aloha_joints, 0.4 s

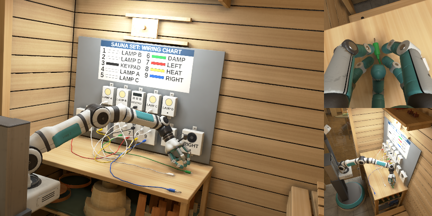R joints 26 58 46 136 -70 58, 676 -485 39, -13 -66 -74, -37 73 -58, 25, tips 0 -24 147, 24 -8 147, 10 13 146, 13 -17 93, -16 -5 146. Torso joints 588. Base. Camera -893 -927 609, 92 35 -17, 37 -92 11
[0.459, 1.012, 0.807, 2.377, -1.213, 1.016, 0.16, 0.000, -0.024, 0.147, 0.024, -0.008, 0.147, 0.010, 0.013, 0.146, 0.013, -0.017, 0.093, -0.016, -0.005, 0.146, 0.588, 0.000, 0.000, 0.000]

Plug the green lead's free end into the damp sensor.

[0.477, 0.945, 0.935, 2.366, -1.075, 0.865, 0.15, 0.000, -0.025, 0.147, 0.024, -0.008, 0.147, 0.010, 0.013, 0.146, 0.013, -0.017, 0.094, -0.016, -0.005, 0.146, 0.588, 0.000, 0.000, 0.000]
